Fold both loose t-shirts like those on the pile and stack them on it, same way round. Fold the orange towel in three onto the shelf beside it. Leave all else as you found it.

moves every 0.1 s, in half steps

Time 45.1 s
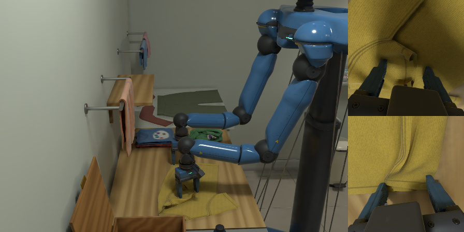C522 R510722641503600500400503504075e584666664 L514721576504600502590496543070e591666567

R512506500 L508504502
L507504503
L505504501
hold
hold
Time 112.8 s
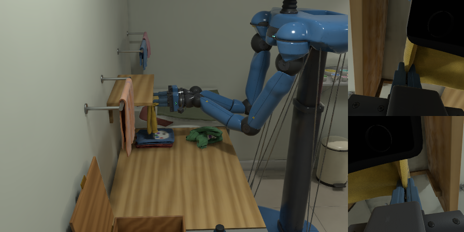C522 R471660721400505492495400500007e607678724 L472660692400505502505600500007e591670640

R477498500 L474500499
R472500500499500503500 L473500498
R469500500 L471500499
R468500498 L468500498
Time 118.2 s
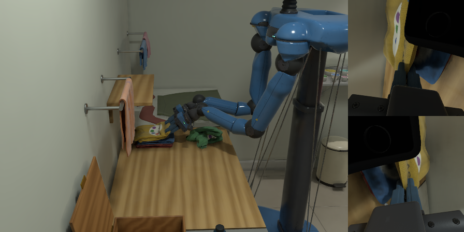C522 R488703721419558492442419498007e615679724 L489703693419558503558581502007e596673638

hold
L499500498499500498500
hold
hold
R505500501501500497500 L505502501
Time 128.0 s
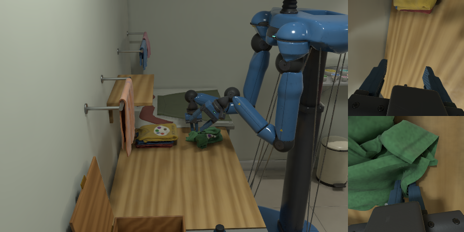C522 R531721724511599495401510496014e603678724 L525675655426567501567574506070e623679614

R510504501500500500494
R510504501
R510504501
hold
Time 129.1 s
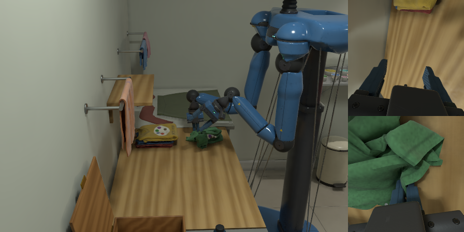C522 R533721724511599495401510496008e605678724 L525675655426567501567574506070e623679614

R502482499e503478501 L500478500e500478500
R502468499e502466499 L500466500e500466500
R500456500e500460500 L500456500e498460501
R500446500e498458501 L500448500e495458503
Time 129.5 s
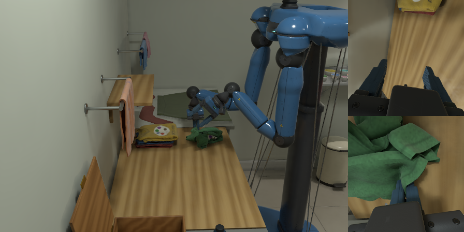C522 R533714724511599495401511496008e605671724 L525668655426567501567574506070e623672614

R500452500e500458500 L500452500e497460502
R500456500e500460500 L500456500e498460501
R500462500e500460500 L500462500e502460499
R500462500e500460500 L500462500e502460499
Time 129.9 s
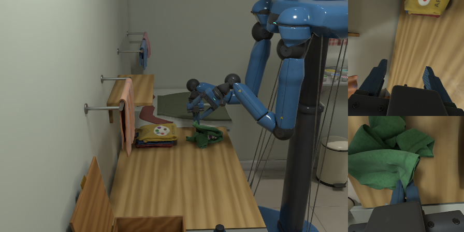C522 R533704724511599495401510496008e605662724 L525658655426567501567574506070e622663615

R500460500e500460500 L502462499e502460499
R500458500e500460500 L502460499e500460500
R500460500e500460500 L500460500e500460500
R500462500e502460499 L500460500e500460500
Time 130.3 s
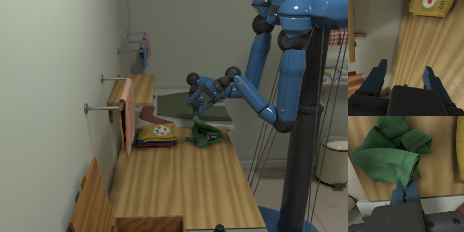C522 R533695724511599495401510496008e605653724 L525649655426567501567574506070e622654614

R500460500e502460499 L500460500e500460500
R502458499e500460500 L500460500e500460500
R502460499e500460500 L500460500e502460499
R500464500e502460499 L500462500e502460499
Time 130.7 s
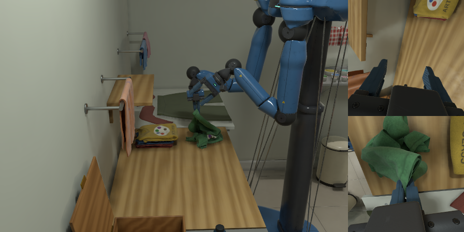C522 R533686724511599495401511496008e605644724 L525640655426567501567574506070e622645614

R501470502e503460501 L500470500e505460497
R501480502e503468501 L500480500e507468496
hold
hold
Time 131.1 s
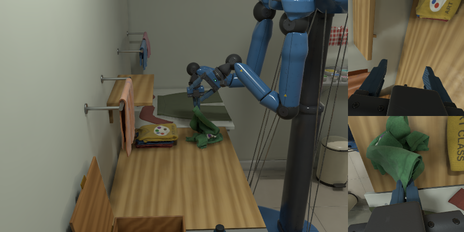C522 R533682724511599495401511496008e605638724 L525636655426567501567574506070e623639614

hold
hold
hold
hold
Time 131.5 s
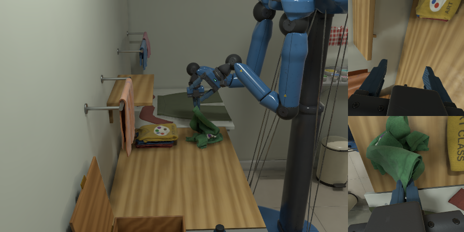C522 R533682724511599495401511496008e605638724 L525636655426567501567574506070e623639614

hold
R500498500
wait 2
R498498501
R497498502 B499501500
R495500503 B497502500
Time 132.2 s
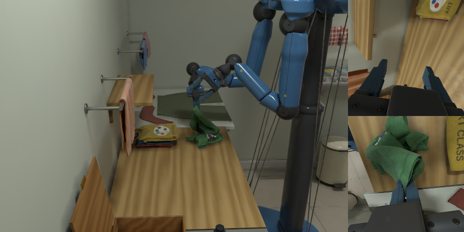C522 R533682724511599495401510496008e605638724 L525636655426567501567574506070e623639614

R493500504 B496503500
R494498506 B496504500
R491496508 B495504500
R487498510 B494505500
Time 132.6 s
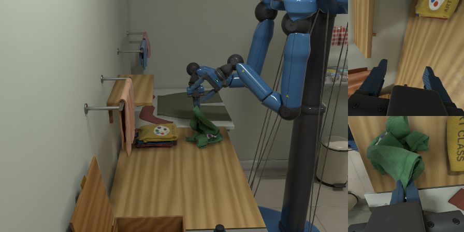C522 R533682724511599495401511496008e605638723 L527636653426567501567574506070e625639612

R486500511 B493506500
R486500511 B492506499
R484498512 B492506499
R483498515 B491508500
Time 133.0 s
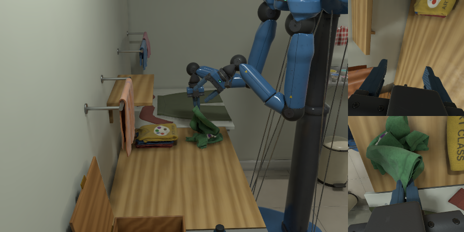C522 R533682724511599495401511497008e605637721 L530636651426567501567574506070e629639610

R482498516 B490509500
R479498515 B489508500
R477498516 B489508500
R478500518 B489510500
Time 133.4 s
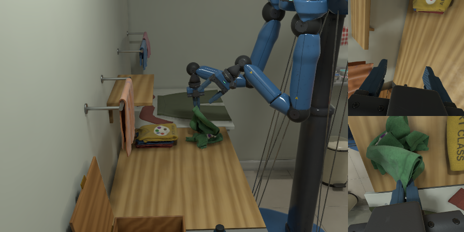C522 R533682724511599495401511496008e605636718 L535636647426567501567574506070e634639606

R477500521 B489510499
R476500519 B488510499
R474498518 B487510500
R475498520 B487511500
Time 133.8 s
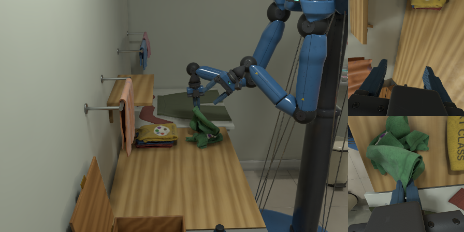C522 R533682724511599495401511497008e605634716 L541636643426567501567574506070e639639602

R476498522 B487510500
R477498521 B487510500
R475498520 B487511500
R473500521 B488511499
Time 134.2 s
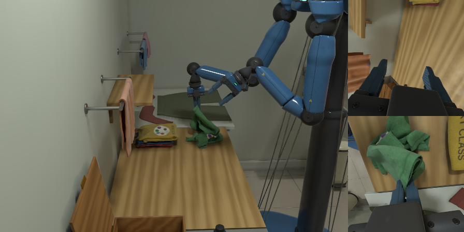C522 R534682725511599495401511497008e605632713 L547635638426567501567574506070e645639597

R474500518 B488510499
R474498518 B488510500
R476498519 B488510500
R477498521 B488510500
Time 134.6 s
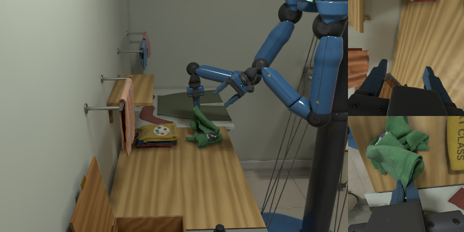C522 R533682725511599495401511497008e605630711 L551636635426567501567574506070e650639593

R479500520 B488510500
R478498518 B489509500
R479498515 B490508499
R479500515 L500500500 B490508499
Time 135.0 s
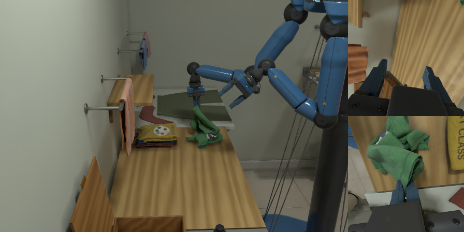C522 R534682725511599495401511497008e605627709 L557635630426567501567574505070e655639589

R482500516 B491508500
R485498514 B492507500
R486498511 B492506500
R486500511 B493506500
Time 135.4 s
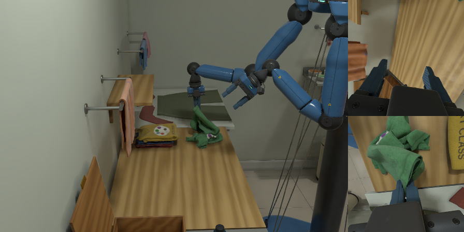C522 R534682725511599495401511497008e605624708 L561636627426567501567574505070e659639586

R487500510 B494505500
R489500509 B495504500
R491500508 B496503500
R494500506 B497503500
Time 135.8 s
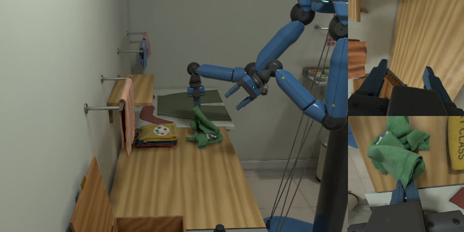C522 R534682725511599495401511497008e605622707 L564635625426567501567574505070e661639584

R495500503 B497502500
hold
R498498501 B499501500
hold
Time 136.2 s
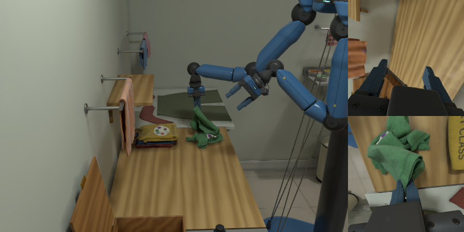C522 R534682725511599495401510497008e605622707 L565635625426567501567574505070e662639583

hold
hold
hold
hold
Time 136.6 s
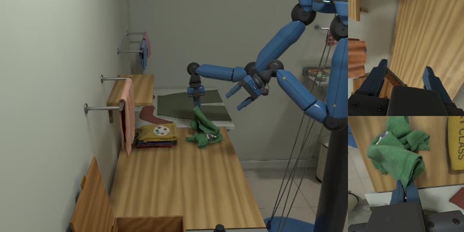C522 R534682725511599495401511497008e605621707 L564636625426567501567574505070e662639583

R502490496500500504500 L500498496499500503520
R505480492501498509500 L498498492499502503500
R508474490501498509500 L497498488500504504500
R507470489500498512500 L496498486500504504500
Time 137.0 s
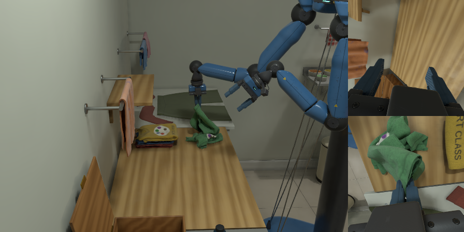C522 R535678724506600496400506496008e609624706 L564635623424565502565576504088e664639582

R506468487501498513500 L494500487499502505500
R508466486501498513500 L494500487500502507500
R507464484499500514500 L496500486500504507500
R509460483499498514500 L494498483500504507500
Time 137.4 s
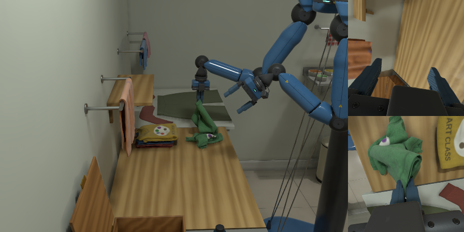C522 R536671720495600496400495495008e615628704 L563635620421562504562578502090e668638580

R509458480500498516500 L491498482500504507500
R507456477500498519500 L493500481500506507500
R506454475501498521500 L493500481498506508500
R505450474501498521500 L493498481499504510500
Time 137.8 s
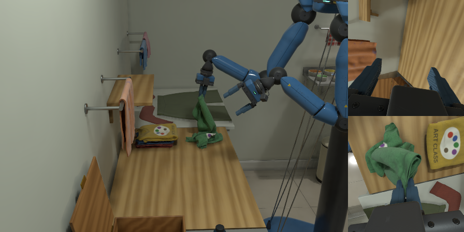C522 R538662716483598496402482494008e622632701 L561635616419558507558581500090e672638579

R505448469501496521500 L492498479501506509500
R502448468501496521500 L493500476499506510500
R501448467499496522500 L493500476499506510500
R499446463499496522500 L494500478499506510500
